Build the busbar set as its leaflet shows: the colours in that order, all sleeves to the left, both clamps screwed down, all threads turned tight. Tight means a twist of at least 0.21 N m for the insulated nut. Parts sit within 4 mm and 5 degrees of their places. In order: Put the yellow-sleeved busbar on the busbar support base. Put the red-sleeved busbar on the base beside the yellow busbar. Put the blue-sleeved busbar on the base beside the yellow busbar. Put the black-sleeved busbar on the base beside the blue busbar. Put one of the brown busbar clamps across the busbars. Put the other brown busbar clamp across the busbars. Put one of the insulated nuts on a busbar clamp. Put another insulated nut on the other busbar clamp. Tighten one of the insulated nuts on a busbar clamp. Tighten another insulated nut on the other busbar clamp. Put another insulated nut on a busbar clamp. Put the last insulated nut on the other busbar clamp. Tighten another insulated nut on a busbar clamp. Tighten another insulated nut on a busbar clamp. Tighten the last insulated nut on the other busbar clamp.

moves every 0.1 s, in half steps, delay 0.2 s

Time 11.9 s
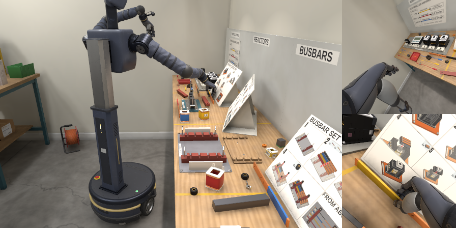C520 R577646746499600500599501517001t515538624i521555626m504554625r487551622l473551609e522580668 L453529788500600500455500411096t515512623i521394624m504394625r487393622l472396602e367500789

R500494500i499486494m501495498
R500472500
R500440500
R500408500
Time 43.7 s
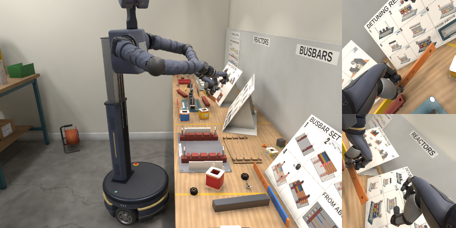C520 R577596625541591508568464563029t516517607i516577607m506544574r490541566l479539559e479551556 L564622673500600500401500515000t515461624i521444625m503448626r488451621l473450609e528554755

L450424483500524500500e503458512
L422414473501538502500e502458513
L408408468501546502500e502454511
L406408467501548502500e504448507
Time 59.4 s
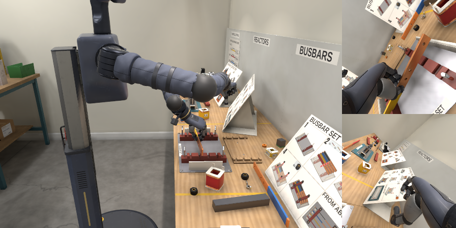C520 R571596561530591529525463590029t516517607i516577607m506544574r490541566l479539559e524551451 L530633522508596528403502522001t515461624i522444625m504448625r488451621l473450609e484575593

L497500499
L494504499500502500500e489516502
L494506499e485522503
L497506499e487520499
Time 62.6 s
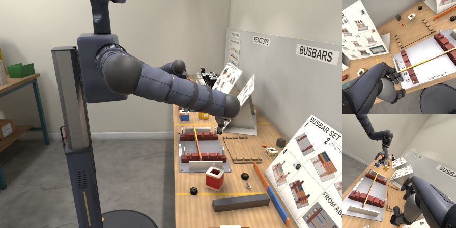C520 R539589461504595531521468592029t516517607i516577607m506544574r490541566l479539559e467521395 L512607567462590479411458481019t515470624i522436625m504436625r487436622l473434609e461576634

R462476519460508508500 L485494638479486505500
R481488515477506506500 L491496634484492501500
R493496504492502503500 L495496631489496498500e414476544
R499500498498500501500 L494498630493500493500
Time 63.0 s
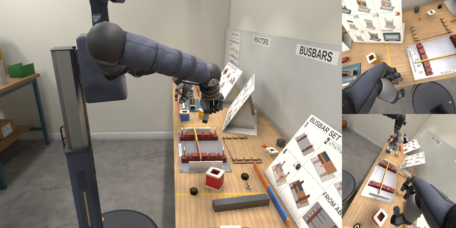C520 R529583462501600501527499596029t516517607i516577607m506544574r490541566l479539559e463509397 L508605597462584460415452479019t515470624i522436625m504436625r487436622l473434609e438571651

L494502630496504491500
L497506632500510486500
L499510631507516481500
L500516628515520476500
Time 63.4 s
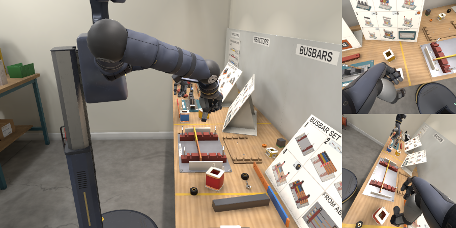C520 R529583462500600500527500596029t516517607i516577607m506544574r490541566l479539559e463508397 L507605626467585458411458483019t515470624i522436625m504436625r487436622l473434609e423565657

L500520625520526469500
L500524621526530460500
L500530618532530454500
L499544609534528453500
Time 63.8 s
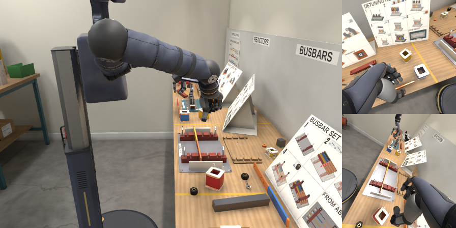C520 R529583462500600500527500596029t516517607i516577607m506544574r490541566l479539559e463508397 L508609651479594473403477494019t515470624i522436625m504436625r487436622l473434609e416562659

L498560593531524453500
L498576562523516465500
L500586532514506481500
L501578509e509538484
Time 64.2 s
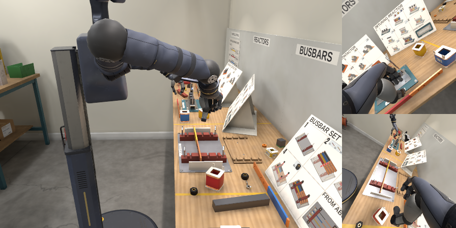C520 R529583462500600500527500596029t516517607i516577607m506544574r490541566l479539559e463508397 L509622676512599498402512513019t515470624i522436625m504436625r487436622l473434609e406564658

L502560499
L502534499
L499516498
hold
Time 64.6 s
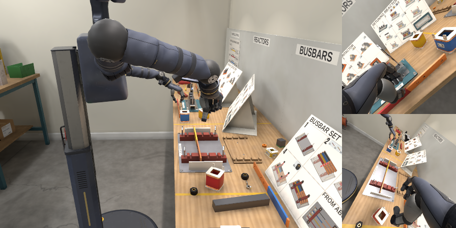C520 R529583462500600500527500596029t516517607i516577607m506544574r490541566l479539559e463508397 L509635677515599500402515514019t515470624i522436625m504436625r487436622l473434609e407570656

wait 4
R502500499
hold
hold
L500520500502502499500t500498500i499502500m500503500r500503500l500502500
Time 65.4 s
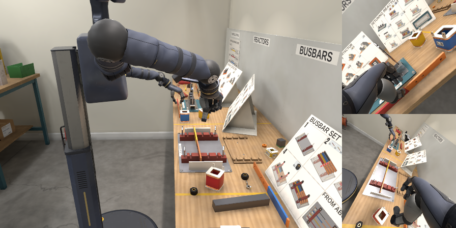C520 R529583462500600500527500596029t516517607i516577607m506544574r490541566l479539559e464509397 L509636677515599500402515514019t515470624i522436625m504436625r487436622l473434609e408571655

L501540502t500496500i499504500m500505500r500506500l500505500
L503546501i500504500m500505500r500506500
L503540501t500496500i500504500m500505500r500506500l500505500
L500524500t500497500i500504500m500505500r500506500l500505500
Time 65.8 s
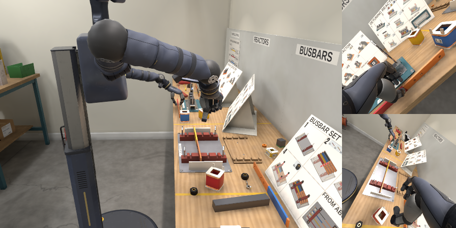C520 R529583462500600500527500596029t516517607i516577607m506544574r490541566l479539559e464509397 L509642677515599501402515515013t515468624i521439625m503440625r487440622l473437609e410575653

Lt500497500i500504500m500505500r500506500l500505500
Lt500497500i500505500m501505500r500505499l500505500
Lt500496500i500505500m501504500l500505500
Lt500497499i500502499m500501499r500503500l500505500
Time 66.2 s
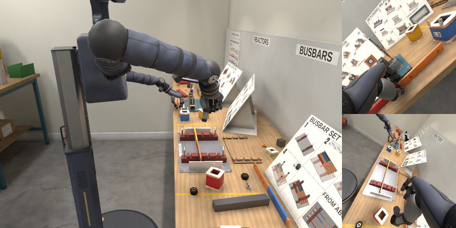C520 R530583462500600500527500596029t516517607i516577607m506544574r490541566l479539559e464509397 L509646677515599501402515515005t515464624i521443625m504446626r487447622l472443609e411577652

Lt501488496i500505497m500503498
Lt502480492i499509496m500505497
L500496500t502479491i499511496r501503498
L500482500t502479492i499512496m501507497r501505498l500501500
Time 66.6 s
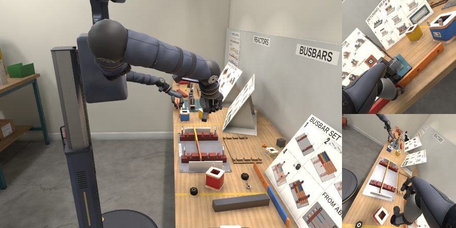C520 R530583462500600500527500596029t516517607i516577607m506544574r490541566l479539559e464509397 L509646677515599501402515515002t516463624i521445625m504447625r487450622l472449609e411577652

L500464500i499512495
L500444500r501504498
L499434498t501479491m500506497
L499440498
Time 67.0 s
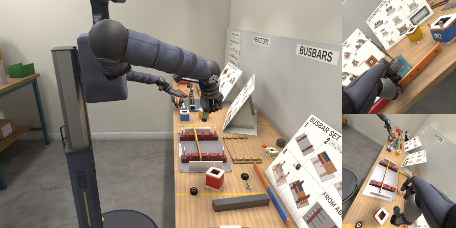C520 R530583462500600500527500596029t516517607i516577607m506544574r490541566l479539559e464509397 L509642677515599501402515515000t516462624i520445625m505448625r488452621l472449609e409573654

L500456500i500513494r500499500
L500476500
hold
hold
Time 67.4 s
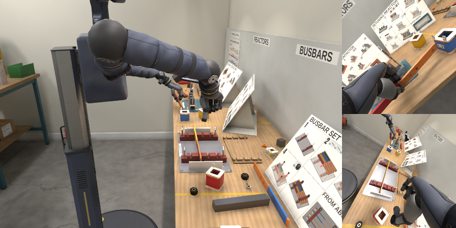C520 R530583462500600500527500596029t516517607i516577607m506544574r490541566l479539559e464509397 L509631677515599501402515515000t517462624i520444625m504449625r488452621l472450609e407569656

hold
L499470498
L499440498
L500414490500502500500t499480491i499513495e486450519
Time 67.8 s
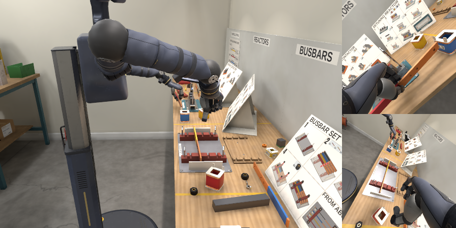C520 R530583462500600500527500596029t516517607i516577607m506544574r490541566l479539559e464509397 L509631677515599500402515515000t517461624i521444625m504448625r488451621l472450609e406568657

L500408471e482442520
L503426433
L505458397498502501500
L506482377498504501500
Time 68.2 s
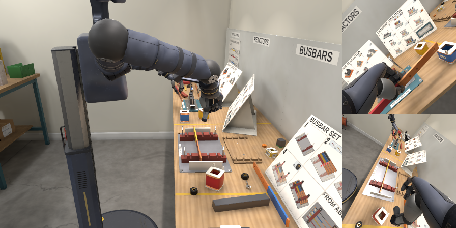C520 R530583462500600500527500596029t516517607i516577607m506544574r490541566l479539559e464509397 L509613673515599501402515515000t516462624i520444625m504448625r488451621l472450609e402557660

L507492375498504501500
L506496373498504501500
L508496372498504501500
L508496372498504501500
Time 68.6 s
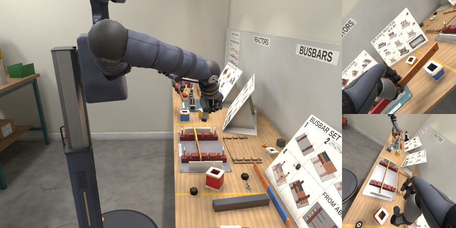C520 R530583462500600500527500596029t516517607i516577607m506544574r490541566l479539559e464509397 L511610646514599500403514518000t516462624i520444625m504448625r488451621l472450609e403558660

L508494372
L508494372498504501500
L506496373497504502500
L506496373498504501500
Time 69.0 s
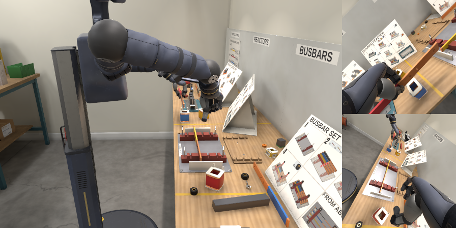C520 R530583462500600500527500596029t516517607i516577607m506544574r490541566l479539559e463509397 L513610621513599499403513520000t516462624i520445625m504448625r488451621l472450609e408567657

L506496373498504501500
L508494372
L508496372498504501500
L506496373
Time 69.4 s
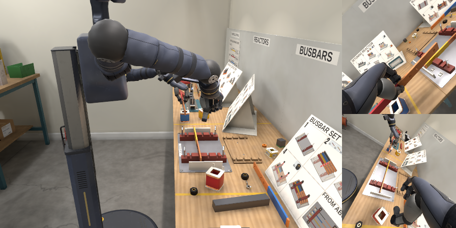C520 R530583462500600500527500596029t516517607i516577607m506544574r490541566l479539559e463509397 L514610590512599497403512523000t516462624i520445625m504448625r488451621l472450609e426587643

L506496373498504501500
L506496373498504501500
L506496373500504500500
L506496373498504501500
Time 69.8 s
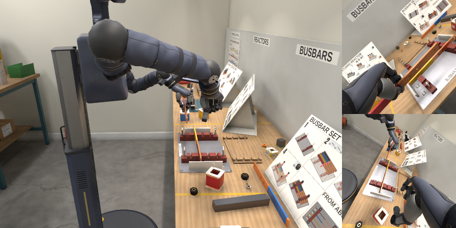C520 R530583462500600500527500596029t516517607i516577607m506544574r490541566l479539559e463509397 L516610561511599496404512525000t516462624i520445625m504448625r488451621l472450609e442598624

L506500377498504501500
L504524396
L501550420500502500500e506514448
L499570455e485514478
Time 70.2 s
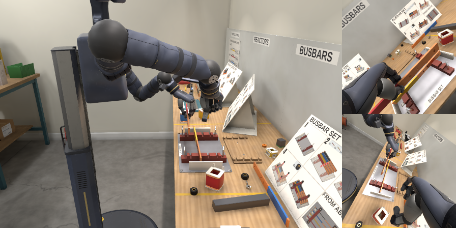C520 R530583462500600500527500596029t516517607i516577607m506544574r490541566l479539559e463509397 L518611534510599495405511528000t516462624i520444625m504448625r488451621l472450609e453603603

L498576487497502499500e471516500
L498568501e471514507
L498552504e478510507
L499526503e488504503
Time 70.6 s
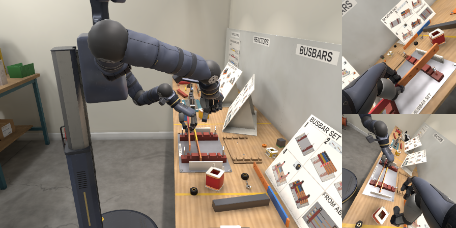C520 R530583462500600500527500596029t516517607i516577607m506544574r490541566l479539559e463509397 L518627525510599495405511529000t516462624i520444625m504448625r488451621l472450609e449606601

L500506500e496500501
L500498500
hold
Lt499480492r499500500
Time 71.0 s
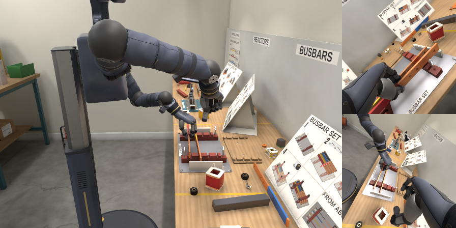C520 R530583462500600500527500596029t516517607i516577607m506544574r490541566l479539559e464509397 L518632525510599494405511529000t516462624i520444625m504448625r488451621l472450609e447606601

hold
L498496501500498500500
L500496500502494499500
L502498499503492498500
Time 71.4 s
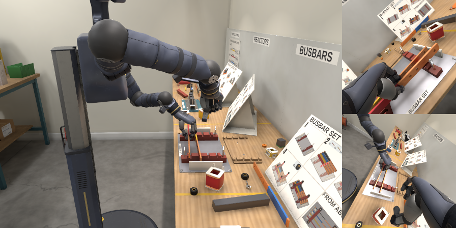C520 R530583462500600500527500596029t516517607i516577607m506544574r490541566l479539559e464509397 L518633525510599494405511529000t515462624i520445625m504448625r487451621l472450609e447606601

L502502499504494499500
L500506500
L498510501
L498516501
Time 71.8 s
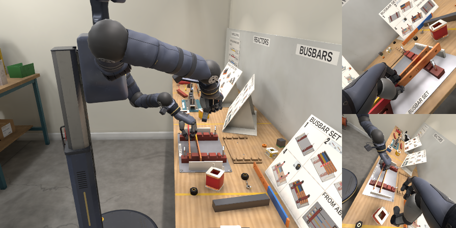C520 R530583462500600500527500596029t516517607i516577607m506544574r490541566l479539559e464509397 L519633525510599497404511524000t515462624i520445625m504448625r487450621l472450609e447607599

L498520501
L498518501
L497518502
hold
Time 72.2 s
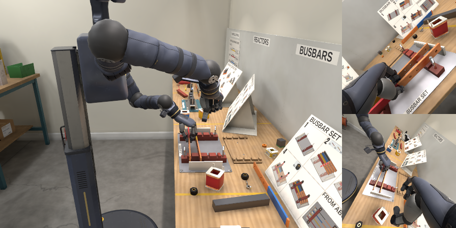C520 R529583462500600500527500596029t516517607i516577607m506544574r490541566l479539559e464509397 L519636525511599497404512525000t515462624i520445625m504448625r487450621l472450609e446607599

Lr501502500
hold
hold
L497506502501500502500
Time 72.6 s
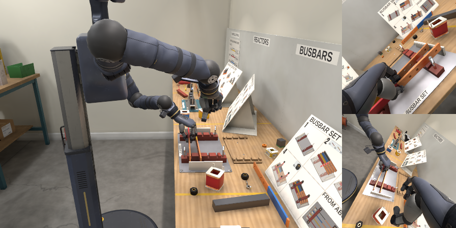C520 R529583462500600500527500596029t516517607i516577607m506544574r490541566l479539559e464509397 L519637525512599497404512525000t515461624i520445625m504448625r487450622l472450609e446607599

L497498502t500481492m500507496r501503499
L499490503
L499482503
L500482500
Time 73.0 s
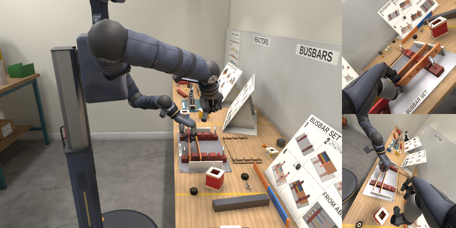C520 R529583462500600500527500596029t516517607i516577607m506544574r490541566l479539559e464509397 L519636525511599497404511525000t515461624i520445625m504448625r487450622l472450609e446607599

hold
Li501513495m501506497r500502499
hold
hold
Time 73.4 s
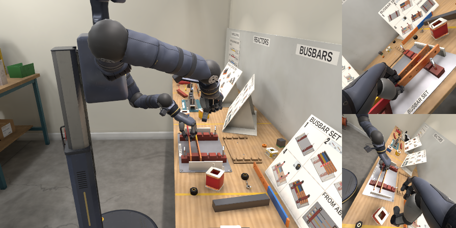C520 R530583462500600500527500596029t516517607i516577607m506544574r490541566l479539559e464509397 L519634525511599497404511525000t515462624i520445625m503448625r488451622l472450609e446607599

L500488500497498502500t499480492i498510496
L500484500493496504500
L499486498
hold
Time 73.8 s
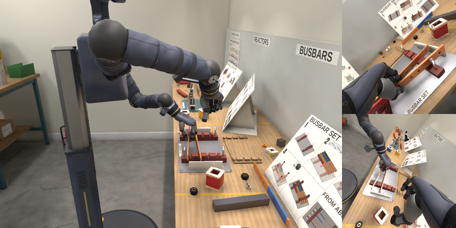C520 R530583462500600500527500596029t516517607i516577607m506544574r490541566l479539559e464509397 L519633525510599496403510523001t515462624i522445625m503448625r487450622l472450609e446607599

Li500512495
hold
hold
L498502501i498510496
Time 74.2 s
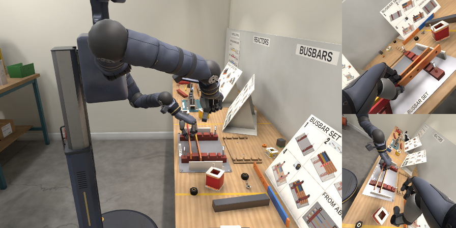C520 R530583462500600500527500596029t516517607i516577607m506544574r490541566l479539559e464509397 L519633525509599494403510523001t515462624i522445625m503448625r487451622l472450609e446607598

L499510503
L499516503e501500504
L500518500i499511495e499500503
L500518500e496502501
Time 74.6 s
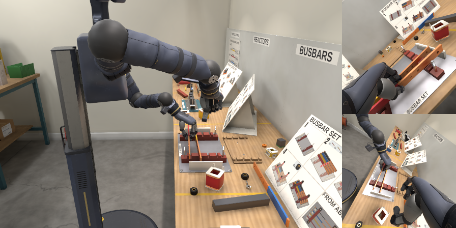C520 R530583462500600500527500596029t516517607i516577607m506544574r490541566l479539559e464509397 L519634525509599494403510523001t515462624i521445625m503448625r487451622l472450609e446607599

L498518501e496502501
L498510501
L498502501
hold
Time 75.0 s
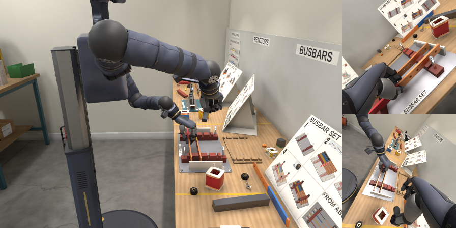C520 R530583462500600500527500596029t516517607i516577607m506544574r490541566l479539559e463509397 L519639525509599495403510523001t515462624i520445625m503448625r487451622l472450609e445608599

hold
Rt500499501i500501502m500500501
Rt501495508i500507510m500501511r500500503l500499501
Rt501487515i502517517m499509532r499501525l501497514
Rt499478514i503522513m498537546r496526551l499509538
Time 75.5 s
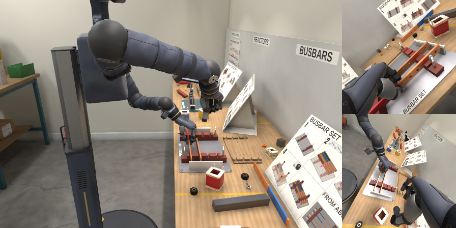C520 R530583462500600500527500596032t517515609i516580612m506543578r490541566l479539560e463509397 L519639525509599494403510523000t515462624i520445625m503448625r487451622l472450609e445608599

Rt499479508i505515506m498559536r496552550l495542546
Rt499486502m499551516r498562526l491561528
Rt499494499i502504499m500525501r501535506l493552503
Rt499498499m500509499r501517498l499522495
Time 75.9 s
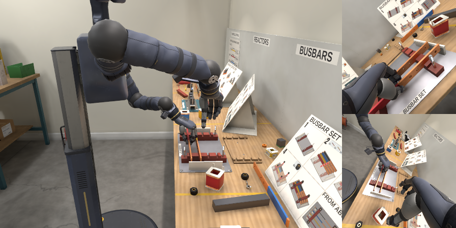C520 R530583462500600500527500596095t516490624i520603625m504598626r486588624l474577610e463509397 L519639525509599494403510523000t515462624i520445625m503448625r487451622l472450609e445608599

Rr500508499l501510495
Rt500499500i500501500r500506499
hold
hold
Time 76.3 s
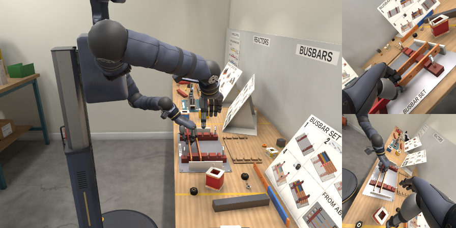C520 R530583462500600500527500596096t515488623i521606624m504606625r487606622l472601604e463509397 L519639525509599495403510523000t515462624i520444625m503448625r487451622l472450609e445608599

R502502499500502500500t500501500i500499500m500498500r500499500l500499500 Lt499482493m501505498r501503498
R520512494500512500500t500509501i500491501m500490500r500491500l500493504 L500500500t499491497i500506498m500502499r500501499
R543524488500524500500t500512501i500486501m500487500r500488500l500492504 L500498500t500501500i500499500m499500500r500499500
R566538480500536500500t500515501i500486501m500487501r500489500 Lt500502500i500498500m500498500r500498500l500498500
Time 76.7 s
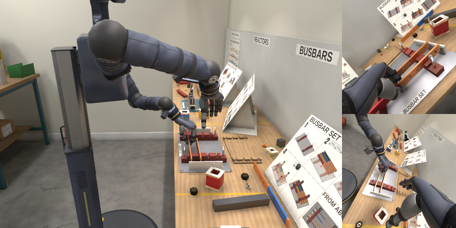C520 R531584461500600500530500595096t515491624i521602625m504603625r487604622l472602604e464509397 L519639525509599494403510523001t515462624i521444625m504448625r487451622l472450609e445608599

R586548473500546500500t500513500i500488500m500487500r500489500l500492503 L500498500t500503500i500497500m500497500r500497500l500496500
R596556471500554500500t500513500i500488500m500488500r500489500l500492503 L500494500t500503500i500497500m500496500r500496500l500495500
R600558473499556498500t500513500i500489500m500488500r500489500l500485502 L500486500t500508500i500492500m500489500r501492499l500489500
R593552473499552498500t500512500i500488500m500488500r500488500l500485501 L500470500m501489500r500487500l500486500
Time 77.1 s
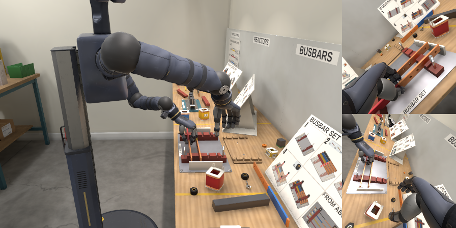C520 R546593457499600500555500583065t515507624i521586625m504587625r487590622l472593608e470515397 L519639525509599494403510523007t515465624i521441625m503445625r487449622l472447609e445608599

R584548470499548498500t500510500i500488500m500488500r500488500l500489500 L500454500i500495500r500490500
R585548469499550498500t500509500i500493500m500489500r500488500l500490500 L500436500r500491501l500493500
R595552472499554498500t500507500i500494500m500495500r500494500l500496500 L498412501t500501500r500496500
R595560477499552498500t500503500m500497500r500495500l500495500 L498394504e545478489
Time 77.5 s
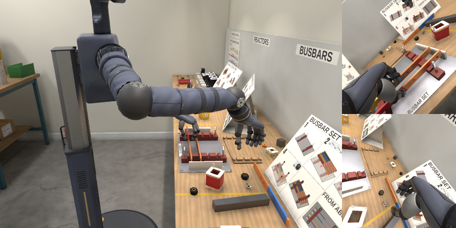C520 R566605450499600500583501556036t515521624i521571626m504572625r487575622l472576609e476544398 L519631525509599494403510522023t515472624i521434625m504434625r488436621l472433609e447607599

R583570480499544498500t500499500i500498500 L498388508e552472491
R560578486498532497500t500506498i500496499m500497499 L490398528501504502500
R532580493498518497500t500502500i500498500m500499500 L474418566502508503500e522472550
R511572498497508499500t500506499i500496499m500499499 L461442599502510503500e494476588
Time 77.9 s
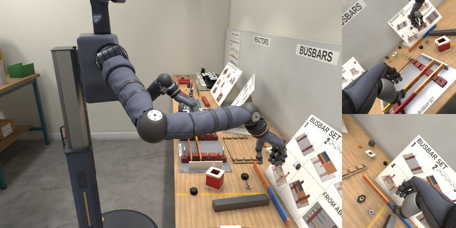C520 R586622444499600501598501521026t515526624i521566625m504567625r487568622l472569610e487570412 L518605528509599494403510524024t515473624i521434625m504434625r488433621l472431609e457601598

R501558502t500499501i500502500m500501500 L454462618502514503500
R499538503 L451478627502516503500
R498518501499500498500 L451482627502516503500
R500506500t500499500 L451482625502514503500
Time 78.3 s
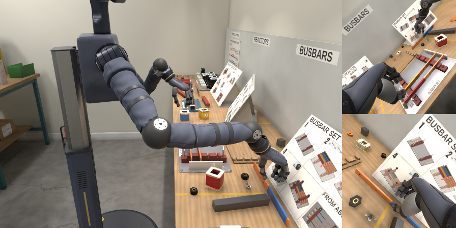C520 R587634444499600500598501517022t515529624i521565625m504566625r487568622l472569610e488575416 L510596549507600495405508532024t515473624i521434625m504434625r488433621l472431609e455598613

L451482625502514503500
L451482627502514503500
L451482627502514503500
L450482626502516503500
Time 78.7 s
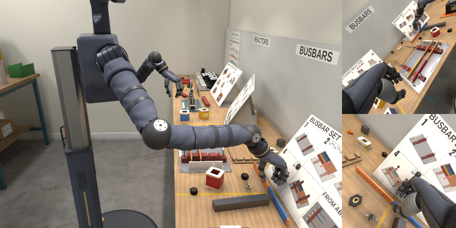C520 R587636444500600500598500517025t515527624i521567625m504567625r487568622l472569610e488576417 L497591580504600496410505543024t515473624i521434625m504434625r488433621l472431609e428586643

L451482625502516503500e366398559
L454482618502514503500e379402536
L459482607502512503500e404438512
L462482601504512502500e438496487
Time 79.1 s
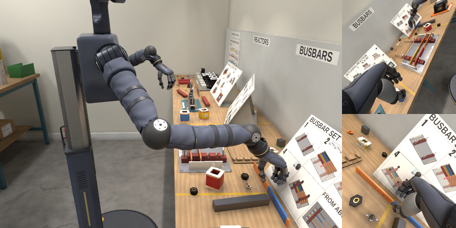C520 R587635444500600500598500517025t515527624i521567625m504567625r487568622l472569610e488576417 L486588607502600498416503554024t515473624i521434625m504434625r488433621l472431609e399565657

L460484605504512502500e457528476
L458484606502512503500
L465488584502510503500
R500498500 L476492557501508502500
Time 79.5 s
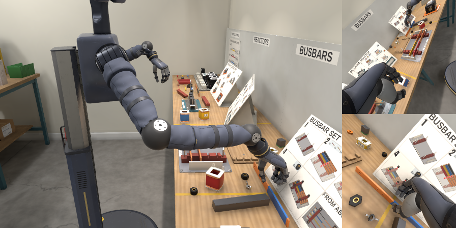C520 R587636444500600500598500517025t515527624i521567625m504567625r487568622l472569610e488576417 L478583630501600499421501561024t515473624i521434625m504434625r488433621l472431609e388567653

L487498531
L495500511
L499500503
L500500500501500502500
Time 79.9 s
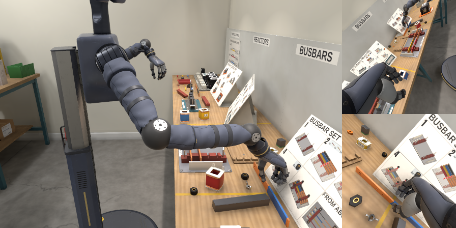C520 R587635444500600500598500517025t515527624i521567625m504567625r487568622l472569610e488576417 L474582638501600499423501564024t515473624i521434625m504434625r488433621l472431609e387568652

hold
hold
L500500500
hold
L500502500
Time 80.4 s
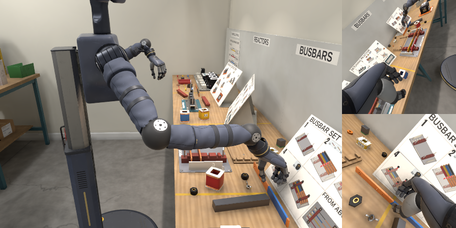C520 R587635444500600500598500517025t515527624i521567625m504567625r487568622l472569610e488576417 L474582638500600500423500564024t515473624i521434625m504434625r488433621l472431609e387568652

hold
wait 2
R503520498t500505500i500496500m500496500r500494500l500494500
R506540494502500499500
R505548497i500496500m500496500r500494500l501494500
